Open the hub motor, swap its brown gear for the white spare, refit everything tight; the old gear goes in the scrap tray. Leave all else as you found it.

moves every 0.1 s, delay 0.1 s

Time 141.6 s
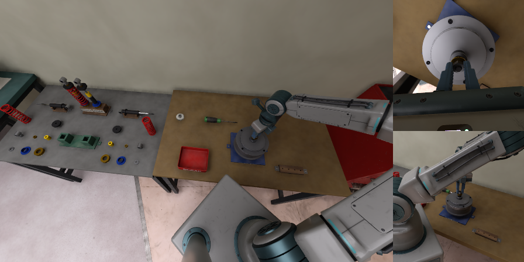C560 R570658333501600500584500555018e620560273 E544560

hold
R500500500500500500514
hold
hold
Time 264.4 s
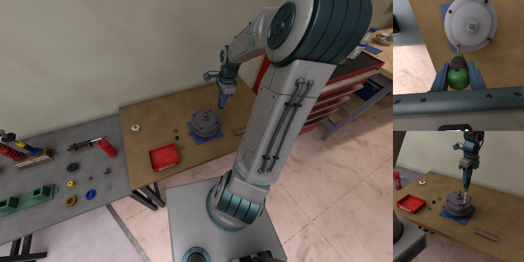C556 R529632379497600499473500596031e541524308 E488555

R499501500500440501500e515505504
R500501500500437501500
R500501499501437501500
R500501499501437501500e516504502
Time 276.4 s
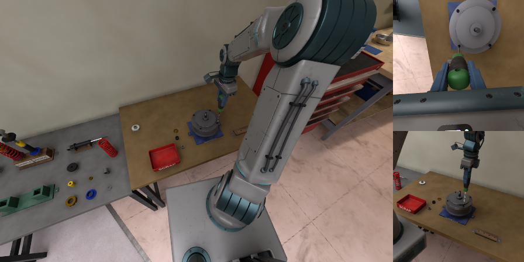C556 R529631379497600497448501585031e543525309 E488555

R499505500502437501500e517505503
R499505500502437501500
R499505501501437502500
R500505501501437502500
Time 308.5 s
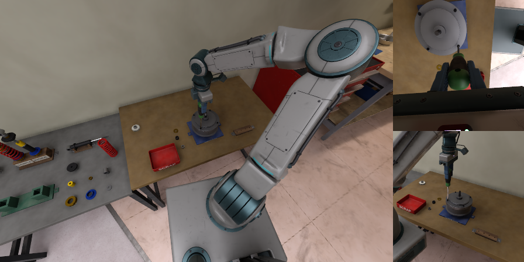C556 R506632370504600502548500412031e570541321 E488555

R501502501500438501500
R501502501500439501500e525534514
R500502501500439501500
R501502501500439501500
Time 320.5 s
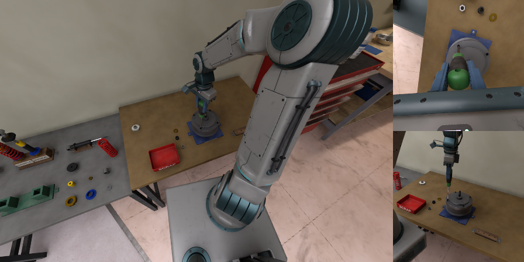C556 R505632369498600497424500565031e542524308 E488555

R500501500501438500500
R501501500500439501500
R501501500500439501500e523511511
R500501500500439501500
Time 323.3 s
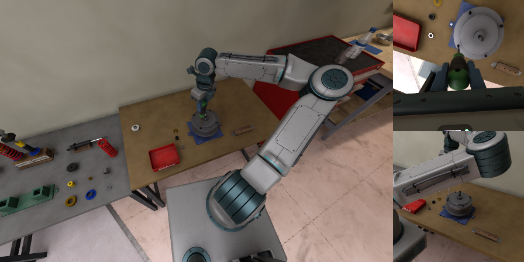C556 R506631370497600503575500566031e587568332 E488555

R499500500499560500500
R500500499499561500500
R500500499500561500500e482470487
R500500500500560500500
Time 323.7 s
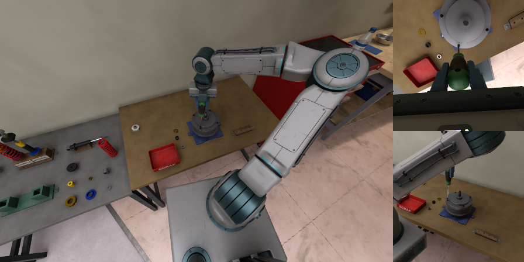C556 R506630370501600504599500486031e581554326 E488555

R500500500499560500500
R500499499499561500500
R499499499499561500500e475475487
R499499499499560500500
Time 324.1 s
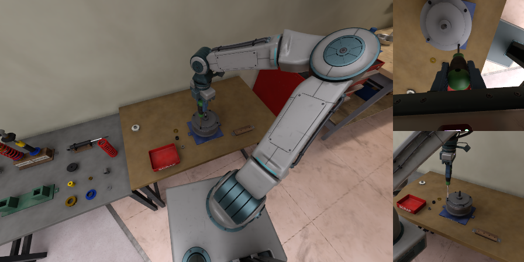C556 R506630370503600502553500415031e572542321 E488555

R500499500499560500500
R500499500499560499500e474481488
R500499500499560499500
R500500500499560500500e477485490
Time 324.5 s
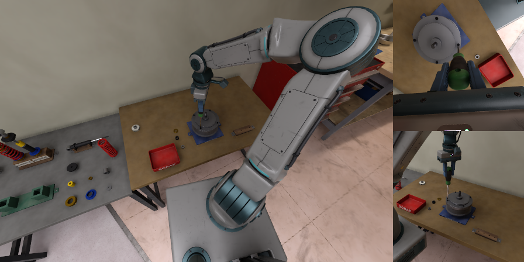C556 R506630369503600499470500405031e561533316 E488555

R500500500500560500500
R499500499500560500500e479488490
R499500499499560500500
R500500500499561500500
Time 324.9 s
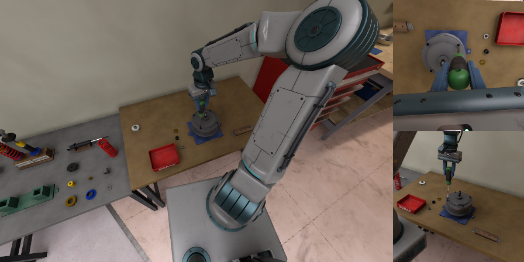C556 R505630369501600497408500461031e551528311 E488555

R500499501499561500500e482492491
R499499500499560500500
R500500500499560500500
R500500500500560499500e485494492
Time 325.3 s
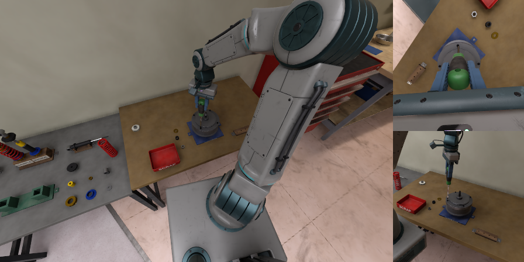C556 R505630369498600496411500545031e544524308 E488555

R500500500500560499500
R500500500500560500500
R500499500500560500500
R500499500499560500500
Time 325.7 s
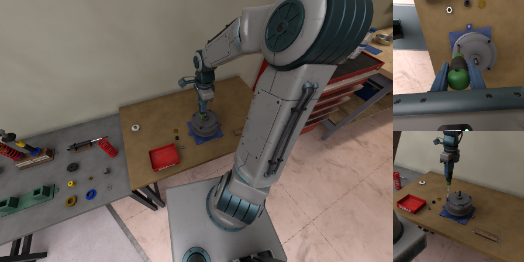C556 R505630369496600499476500597031e537522304 E488555

R501501500499560500500e492498495
R500503500500556500500
R501505499500537500500
R500506499500511500500
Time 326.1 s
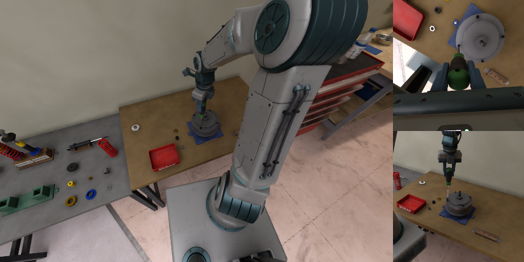C556 R505631369497600502557500582031e533521302 E488555

R500505500500479500500
R499503500500454500500
R499502500500441500500e514504508
R499502500500438500500
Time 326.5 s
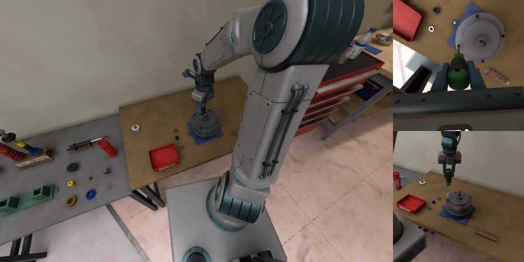C556 R505632369497600502541499591031e534521303 E488555

R500502500500438501500
R500502500500439501500
R499502500500439501500e518507510
R499502500500438501500
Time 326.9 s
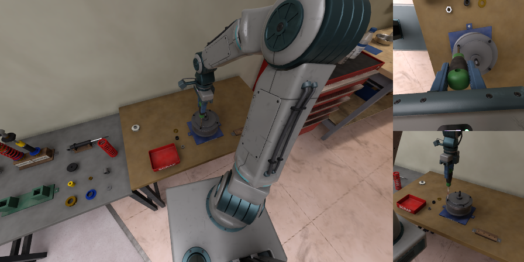C556 R505632369497600499457500590031e539523306 E488555

R500501500500438501500
R500501500500438501500e520508511
R500501500500438501500
R500501500500439501500e524511511
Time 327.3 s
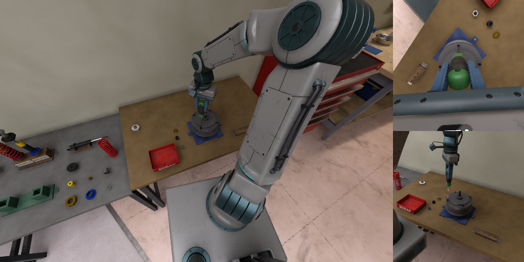C556 R505632369500600497403501526031e546526310 E488555

R500501500500439501500
R501501500500438501500
R501501500500438501500e526515511
R501501500500439501500
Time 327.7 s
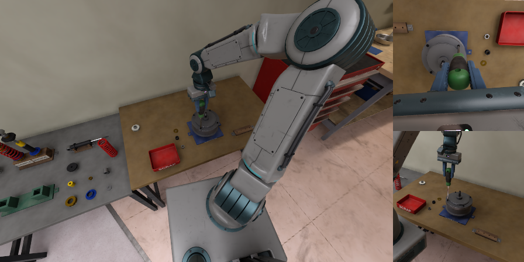C556 R505632369503600497418501443031e554530314 E488555

R501501501500439501500
R501501501500438501500e529521513
R500501501500438501500
R501501501500439501500
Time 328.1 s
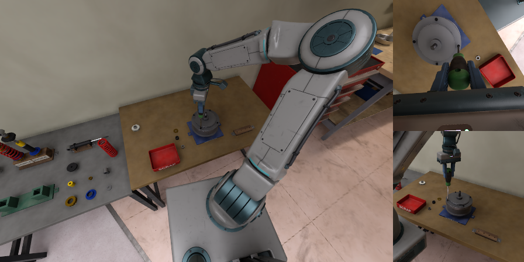C556 R506632369505600500490500400031e565537318 E488555

R501501501500439501500e529528514
R501501500500438501500
R501501501500438501500
R501501501500439501500
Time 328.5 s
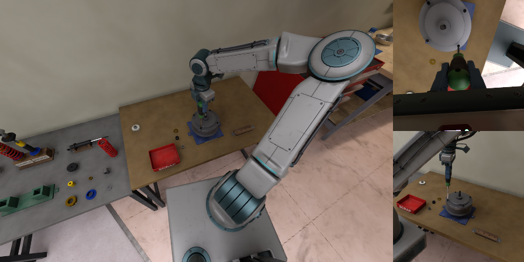C556 R506632370504600503570500428031e575547324 E488555

R500501501500439501500e522534514
R500501501500439501500
R501501500500439501500
R501501500501439501500e516534512
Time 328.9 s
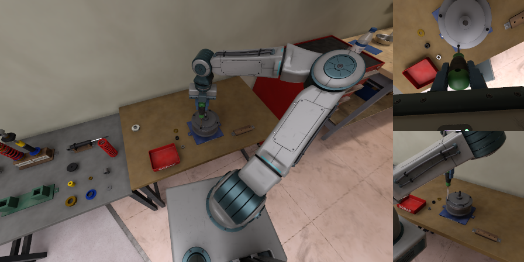C556 R506632370500600504600499506031e583559329 E488555

R500501500501438501500
R500502501500442501500
R501502501500463500500
R501502500500485500500
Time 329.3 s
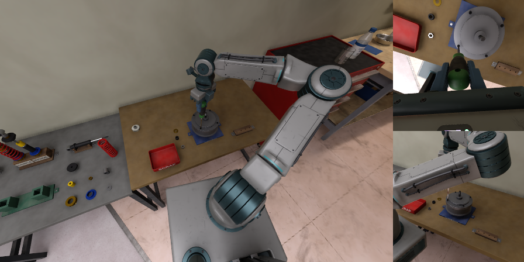C556 R505632370497600502561500579031e588572334 E488555

hold
hold
R500496500500525500500e497490496
R500492500499550500500
